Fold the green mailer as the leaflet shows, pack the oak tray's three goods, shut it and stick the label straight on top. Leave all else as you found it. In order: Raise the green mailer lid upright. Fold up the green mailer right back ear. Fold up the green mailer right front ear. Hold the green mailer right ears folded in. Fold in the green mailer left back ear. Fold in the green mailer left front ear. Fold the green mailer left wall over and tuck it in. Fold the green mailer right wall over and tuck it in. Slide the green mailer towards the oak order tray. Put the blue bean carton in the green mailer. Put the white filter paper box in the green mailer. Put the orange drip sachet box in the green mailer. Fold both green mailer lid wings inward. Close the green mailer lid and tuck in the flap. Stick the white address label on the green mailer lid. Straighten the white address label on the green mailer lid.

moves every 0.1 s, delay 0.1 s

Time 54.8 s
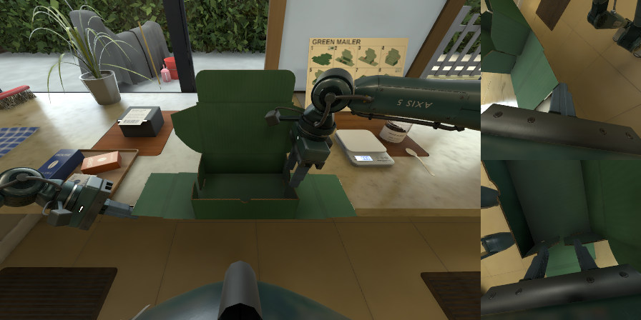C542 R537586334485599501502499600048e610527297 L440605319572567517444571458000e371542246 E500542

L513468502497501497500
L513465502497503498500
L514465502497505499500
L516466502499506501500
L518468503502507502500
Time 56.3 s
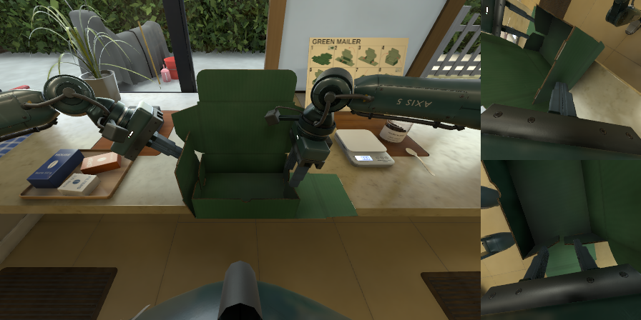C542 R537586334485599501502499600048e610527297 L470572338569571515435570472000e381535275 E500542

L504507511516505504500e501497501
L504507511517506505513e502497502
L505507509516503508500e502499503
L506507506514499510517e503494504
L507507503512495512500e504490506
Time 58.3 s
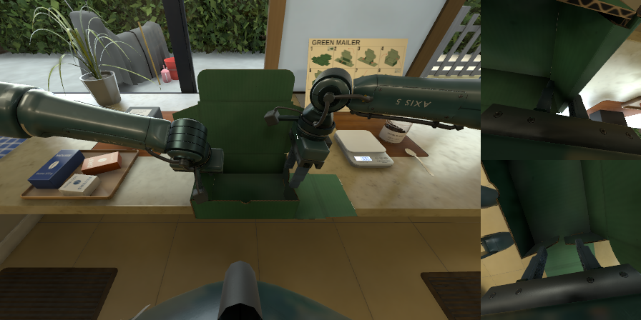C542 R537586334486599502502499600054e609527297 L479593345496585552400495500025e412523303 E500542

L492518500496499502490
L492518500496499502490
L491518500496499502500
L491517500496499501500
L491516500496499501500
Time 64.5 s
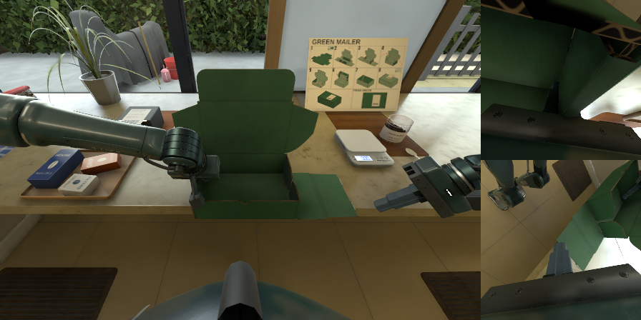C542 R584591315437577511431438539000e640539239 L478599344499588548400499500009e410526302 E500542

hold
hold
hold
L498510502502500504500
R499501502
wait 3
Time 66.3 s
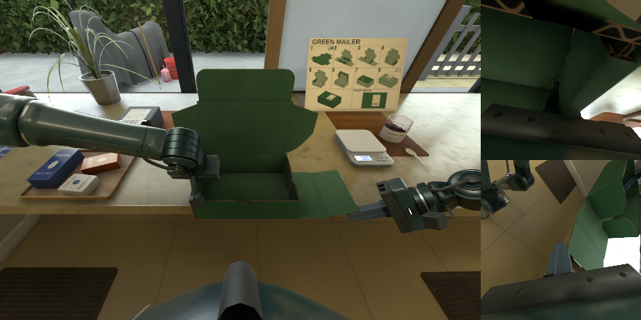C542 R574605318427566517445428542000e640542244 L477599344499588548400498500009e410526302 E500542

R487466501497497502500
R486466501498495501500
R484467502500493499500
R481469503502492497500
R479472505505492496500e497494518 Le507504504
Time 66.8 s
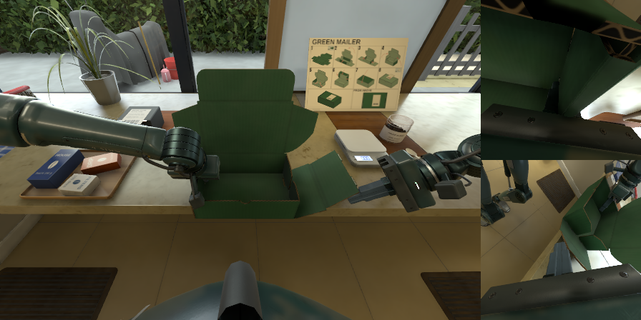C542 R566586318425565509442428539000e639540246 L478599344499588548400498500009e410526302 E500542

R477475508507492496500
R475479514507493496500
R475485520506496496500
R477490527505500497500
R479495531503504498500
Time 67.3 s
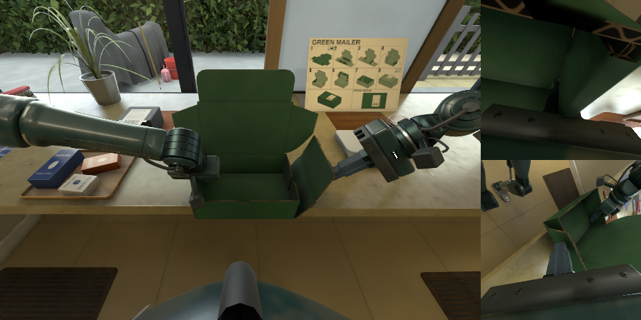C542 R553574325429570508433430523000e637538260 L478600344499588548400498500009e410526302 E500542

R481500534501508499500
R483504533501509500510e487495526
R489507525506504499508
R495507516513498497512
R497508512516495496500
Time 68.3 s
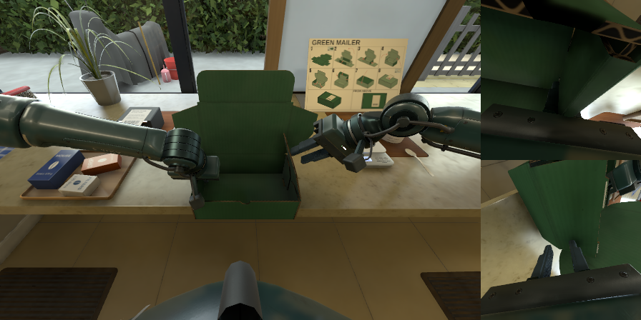C542 R542579345443573538421438501035e630536275 L477600344499588548400498500009e410527302 E500542

R490510501508505486500e487489518
R488512501505503484516
R488516501502502484500
R489519501500501485500
R492521501499500484496
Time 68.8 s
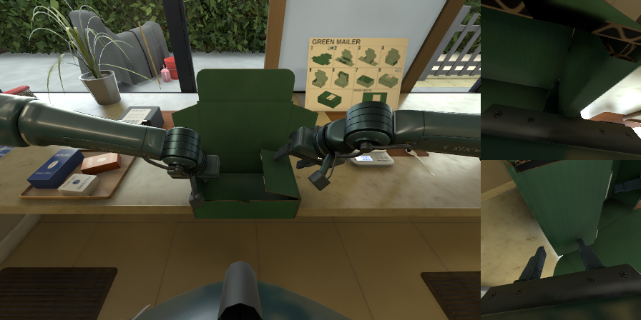C542 R536584345468580550407462500059e622531285 L478599344499588548400498500009e410526302 E500542

R495520501499500482487
R499516502500500481500
R502513502500500482484
R505514502499500482500
R505514501499500483490
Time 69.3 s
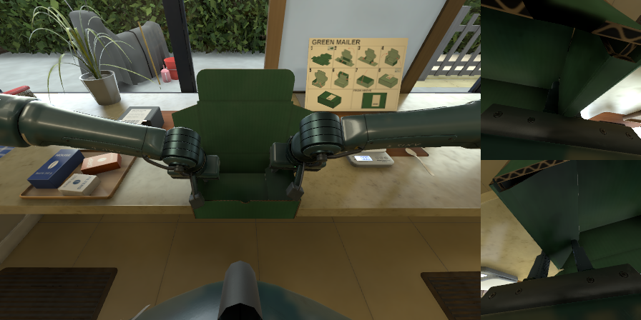C542 R535592345497586550400496500035e608528298 L477599344498588548400498500009e410526302 E500542

R506517501499500490490
R506521501499500499490
R505520500
R507519500497501499490
R507518500497501498490
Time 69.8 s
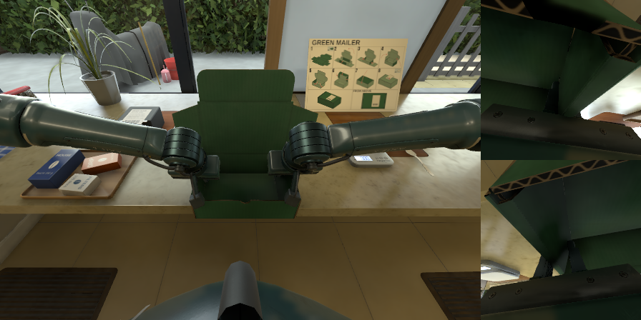C542 R537595345503585552400504499026e605528301 L478600345499588548400498500009e410527303 E500542

R507518500497501498490
R507517500497502499500
R508517500496501499500
R508516500496501499500
R507515500496501500490
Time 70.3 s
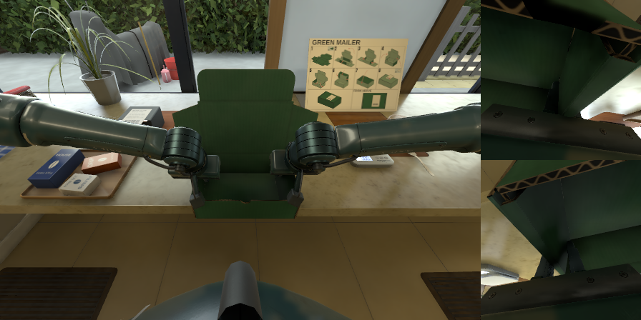C542 R537595345499585552400499499023e607528300 L478599345499588548400498500009e410526303 E500542

R507515500496501500500
R507514500497501500500
hold
hold
R505515500496501493510
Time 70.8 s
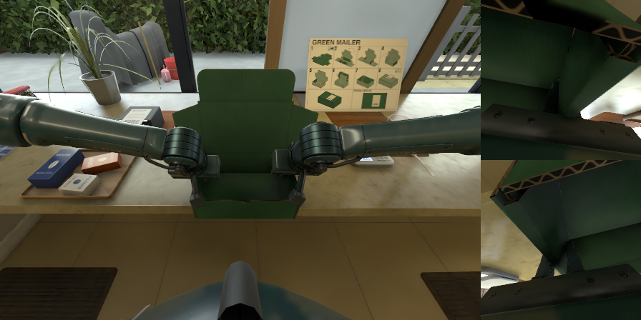C542 R537595345497585552400497499022e609529298 L478599345499588548400498500009e410526303 E500542

R503516500496501489505
R503514501497501491500
R504507502499501496493
R505506501499500498500
R507507501498500498490
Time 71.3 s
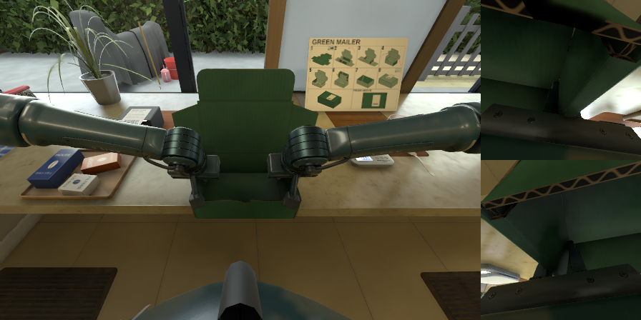C542 R537597345504586551400505500025e604529301 L478599344499588548400498500009e410526302 E500542

R507507501498501498490
R506507501498501498490
R505507501498501498490
R505506501498501499491
R504506501498501500492
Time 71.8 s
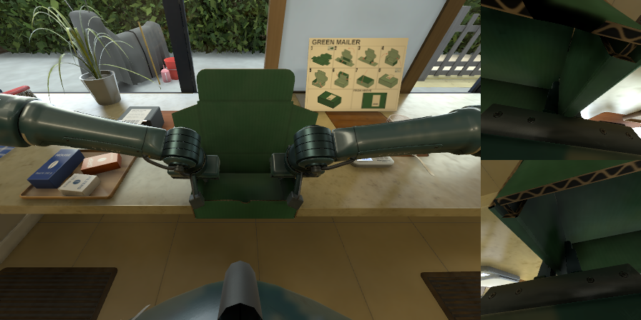C542 R537597345501586551400502499017e607529300 L478599344499588548400498500009e410526302 E500542

R503505501498501500493
R502505501498500501495
R501504501499500502495
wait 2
R501509501499500501507
R501514501499500500500e498503502
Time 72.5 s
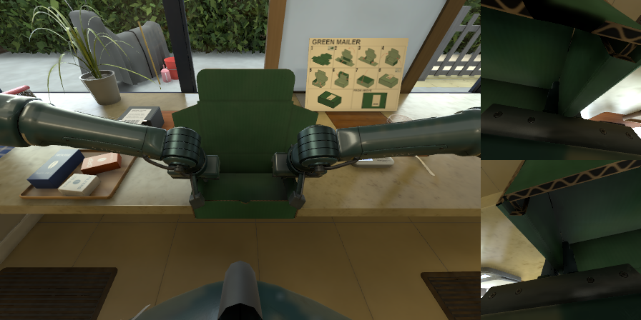C542 R538597344500586551400500500009e608530299 L478599344499588548400498500009e410526302 E500542

R501519501499500500507
R501520501498500501507
R501518501
R501519502
R501520502500500500500
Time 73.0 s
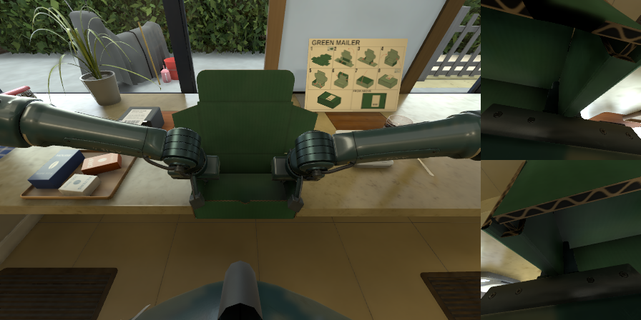C542 R538601345500587550400500500010e607531300 L478600345499588548400498500009e410527303 E500542

R501521503
hold
hold
hold
hold
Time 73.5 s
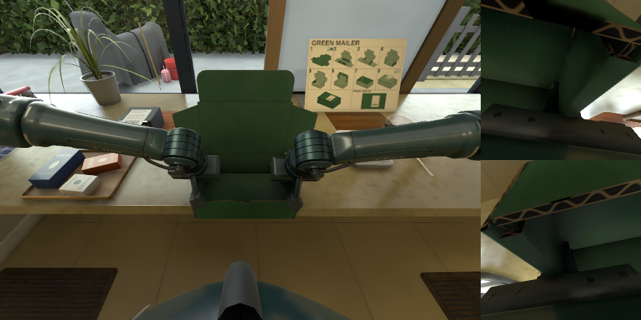C542 R538601345501588548400501500010e607531301 L478600345499588548400498500009e410527303 E500542

R501511503502499501490 L500505501502500501500
R501503504502498501500 L502501502502499498500
R499501509 L501500506
R498501515 L500500512
R496502520 L499501520
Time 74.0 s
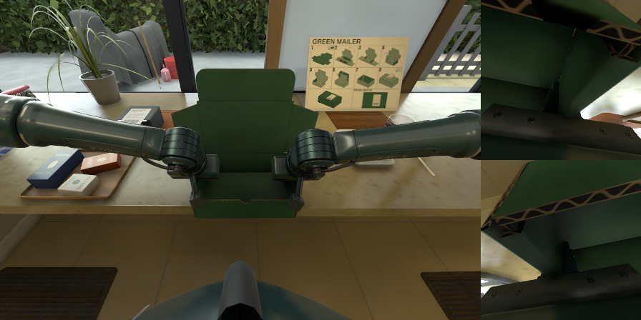C542 R538600345500587549400501499009e607530299 L478599345499587549400500498009e410526302 E500542

R494502526 L497501527
R493502530 L496502530
R493502531 L496502531
R494502527501500501500 L497501527
R494502522 L498501523
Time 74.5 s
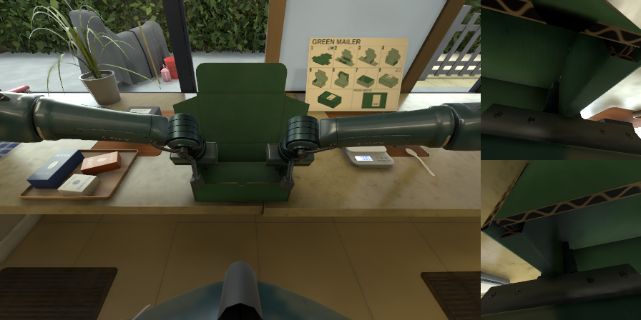C542 R536601358500587549400501499009e601531303 L475599358499588548400500499009e411528303 E500542

R495501517 L499501518
R496501513 L500501513
hold
R498502503 L502501503
hold
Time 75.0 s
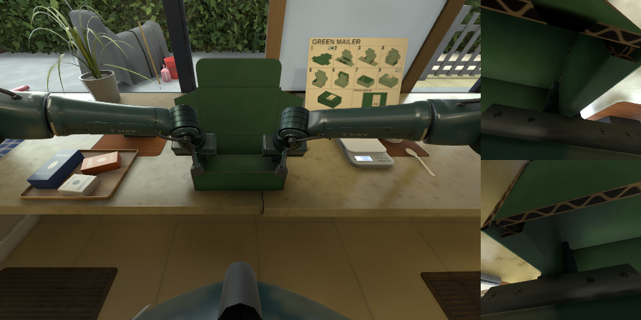C542 R535601366501587549400501500009e598532305 L474599366499588548400500499009e413529304 E500542

hold
B500502500
B500508500
B500515500
B500522501
B500527501
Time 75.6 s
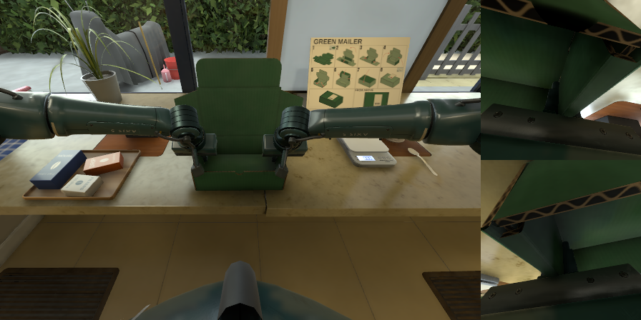C542 R535601366501587549400501499009e597532305 L474599366499588548400500498009e412529304 E500542

B500531501
B500531500
B500529500
B500525500
B500519501
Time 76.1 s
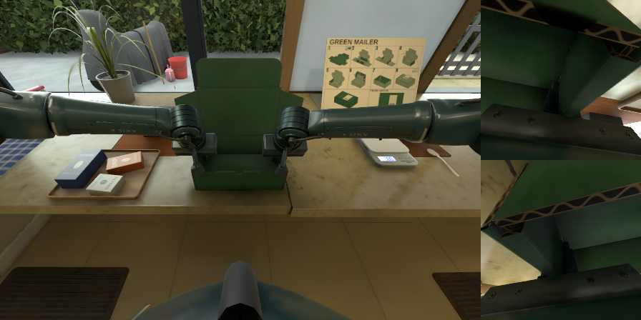C542 R535601366501587549400501499009e598532305 L474599366499588548400500498009e413529304 E500542

B500512501
hold
hold
B500500500
R498502501501500501515 L502502501502501499515
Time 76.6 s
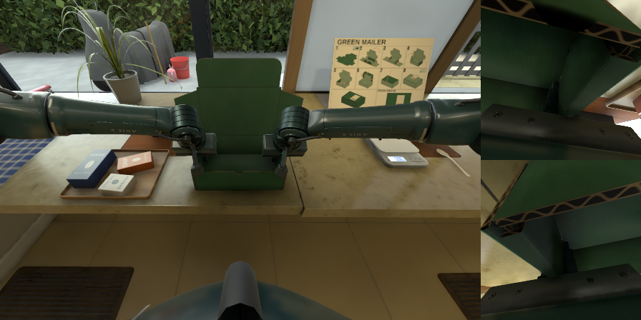C542 R535601366501587549400501500009e597532305 L473599366499588548400500499009e413529304 E500542

hold
hold
R501504500501500500500 L501503501
R501503500 L501503500
R501491496 L501487495
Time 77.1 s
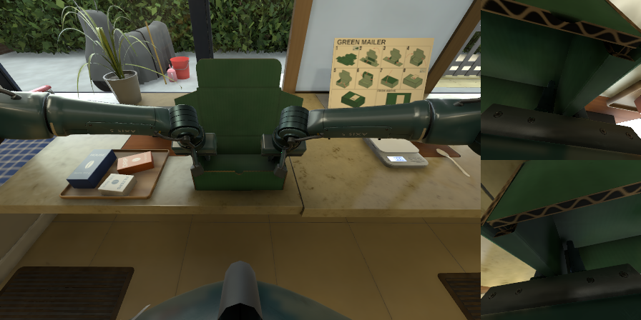C542 R534601366500587549400500499024e597532305 L474599366500587549400500499024e412529304 E500542

R502471489501500501500 L502463487501500500500
R502455485 L501449483502500500500
R503451484501501501503 L499454483501500500519
R507458487497507504500 L492468486499500500500
R513465490491515510500 L483480488497501500540
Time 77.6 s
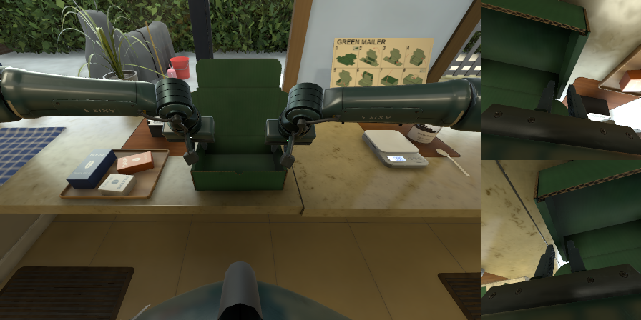C542 R535584361499586550400499500027e602524302 L474581360500586551400500500026e408520300 E500542

R517472491487521514500 L470490488496501500539
R519477493485524515504 L455495487494501500539
R518480495484525515500 L445499489494501500500e463504467
R518480495484525516500 L440501495496500500500
R518480495484525516500 L440502500498500500500
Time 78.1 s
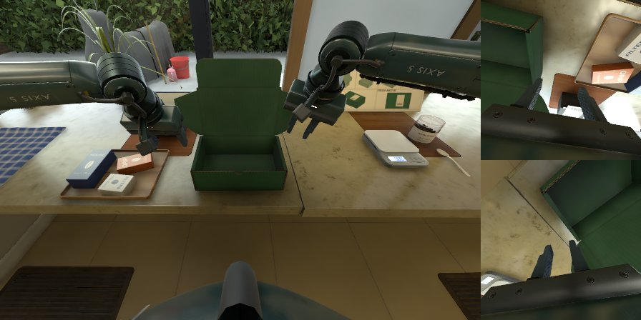C542 R544568356492595530411479541031e609521296 L455575353501590543400501502071e393519286 E500542

R518480496484525515504e509496491 L439502503
R516481499485525515500 L438503505
R513481503486526515500 L439503505
R509483512487527513500 L440503505500501501500
R503485522488526510500 L441502505
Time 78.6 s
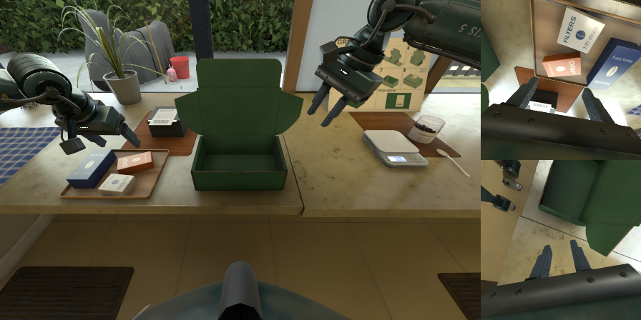C542 R553557355471595511450476583035e614520291 L421576354502591542400501502083e379527268 E500542

R496489531490525508500 L449506504
R492493537493524506500 L462510504
R492495535495520504500 L478515503e498502495
R493497530496517503500 L490521501
R495498520498511501500 L497517500
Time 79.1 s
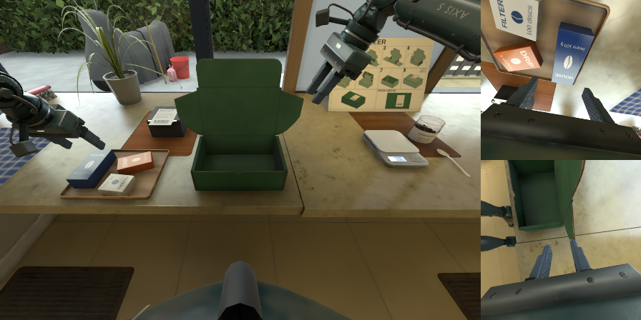C542 R552551371462592510496488599035e602518299 L397581355502591542400501503083e375531260 E500542

R498500509499505500500 L499509500
hold
hold
R500500500501499500500
hold
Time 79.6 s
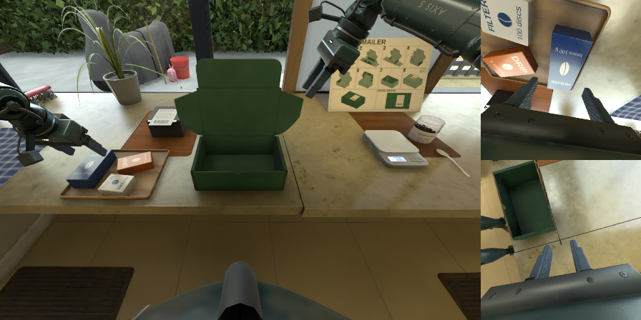C542 R550551376462592512507490599035e597518302 L396586355501591542400500503083e375532260 E500542

hold
L501498499
hold
hold
L499502499
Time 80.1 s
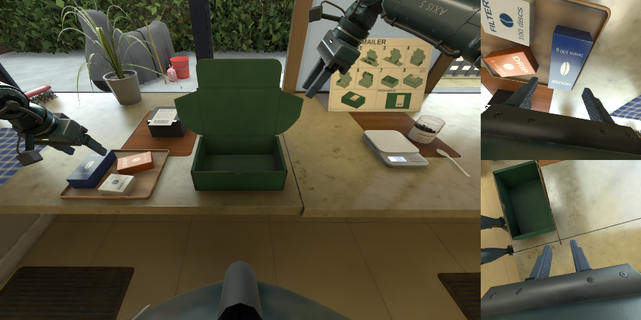C542 R550551376462592512506490599035e597518302 L396585355501591542400500503083e375532260 E500542

L499509497499499500500
L500518494498498500497
L500521495
L500520498
L500517500499500500497
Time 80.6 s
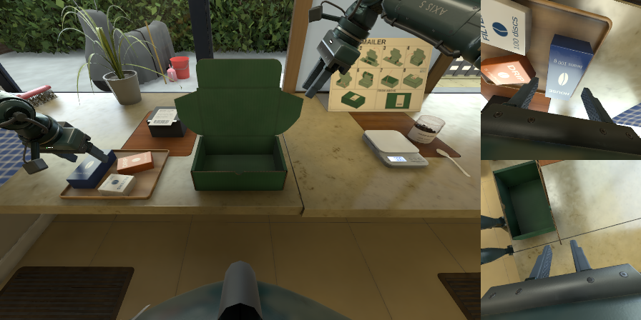C542 R550551376462592512506490599035e598518302 L396591353500591541400500501080e374533260 E500542

L500514500
L500509500500500500497
hold
hold
L500500500500500500497
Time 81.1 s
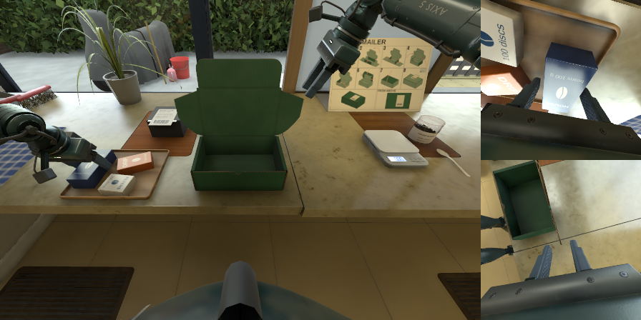C542 R550551376462592512506490599035e598518302 L396598353500592540400500501074e375535261 E500542

hold
L500500500500500500497
hold
L500500500500500500497
hold
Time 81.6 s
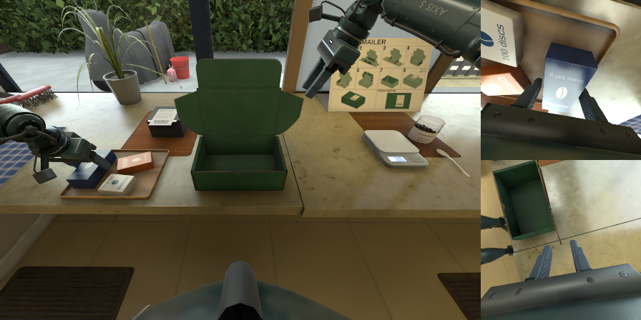C542 R550551376462592512506490599035e598518302 L395598353500592540400500501068e375535261 E500542

L500500500500500500497
hold
L500500500500500500497
hold
L500500500500500500497
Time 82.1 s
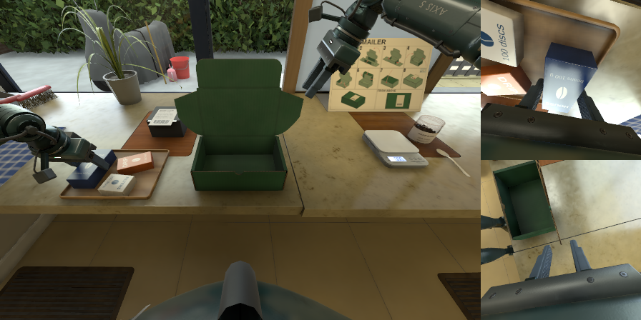C542 R550551376462592512506490599035e598518302 L395598353500592540400500501059e375535261 E500542

hold
L500500500500500500497
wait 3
L501478500
L502458500
L508457500
L516470499e502488502
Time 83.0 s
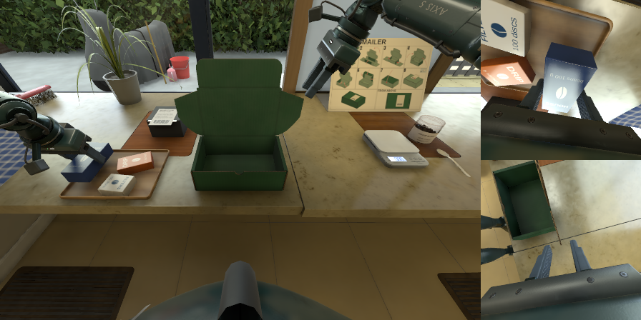C542 R550551376462592512506490599035e598518302 L396589353500592540400500501057e375533260 E500542

R500500500 L529482499e504490508
L541488499e506492513
L550492498e509491519
L554494497500499500500e512490523
L557495497e515488526
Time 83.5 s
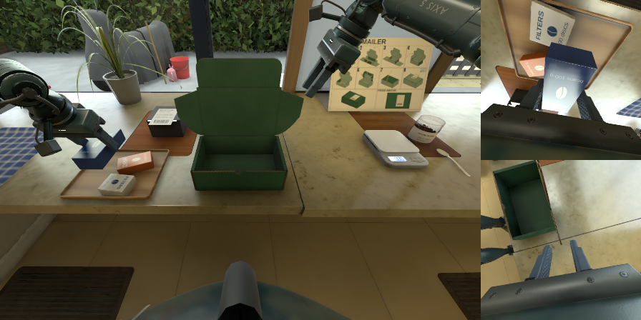C542 R550550376462592512506490599035e598518302 L414578353500592540400500501057e377528266 E500542

L557495497e518485527
L557494497
L557494497
L557496499500500500500
L557497500
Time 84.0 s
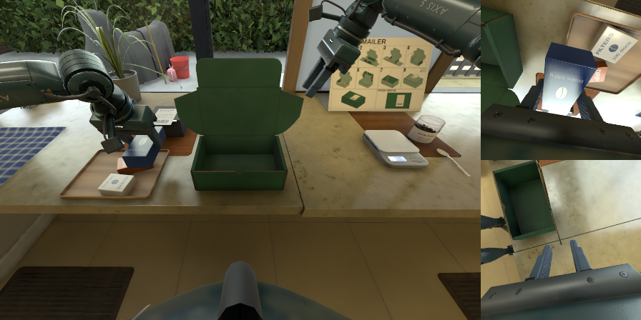C542 R550550376462592512506490599035e597518302 L446575351500592540400500500057e389520282 E500542

L557498501e538488531
L557499503e542488529
L557500504
L557501505501500500500
L557501505
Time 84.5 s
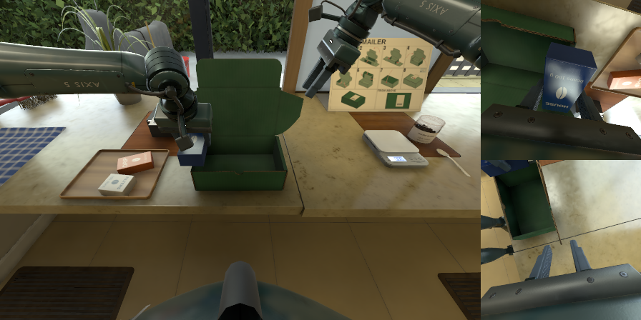C542 R550551376462592512506490599035e598518302 L478574353500592540400500500057e411515299 E500542

L557500505
L552500504
L547500504500500499500
L539500504
L530500502
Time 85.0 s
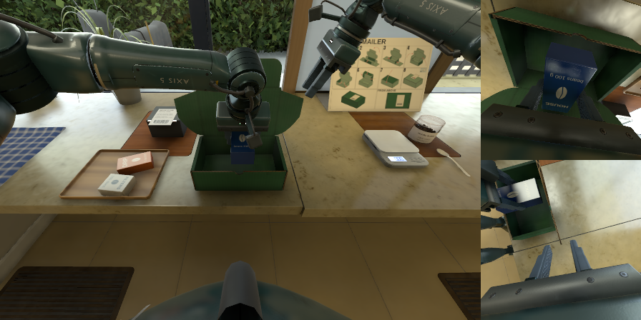C542 R550550376462592512506490599035e597518302 L508575356500592540400500499057e438515309 E500542

L516500501
hold
L499499501
hold
L500501500
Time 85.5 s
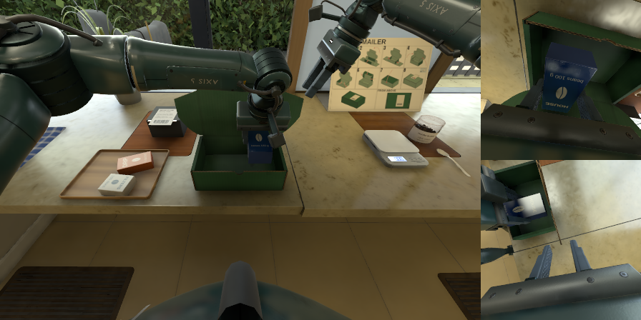C542 R550550376462592512506490599035e598518302 L516575356500592540400500499057e446516310 E500542

L499512500500499500500
L498523500
L499528500
L499527500
L500525500
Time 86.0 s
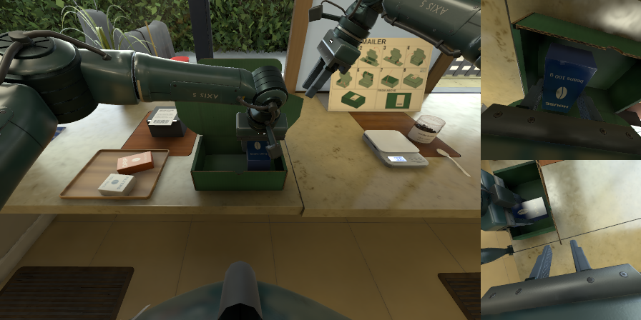C542 R550550376462592512506490599035e598518302 L516583357500592540400500498057e446520311 E500542

L500521500
L500518501
L500515501e503505501
L500513501e504504501
L500511501500500500513
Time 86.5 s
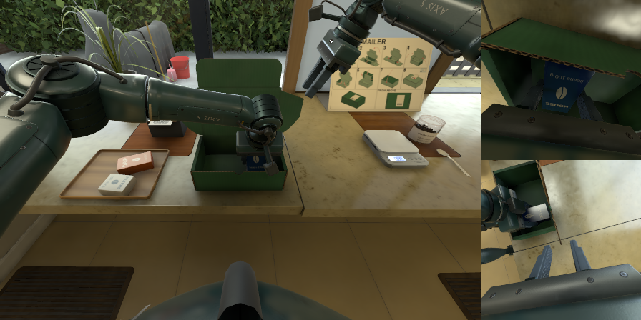C542 R550550376462592512506490599035e598518302 L515595357500592540400500498057e447526312 E500542

L500506501
hold
hold
hold
hold
L500475499
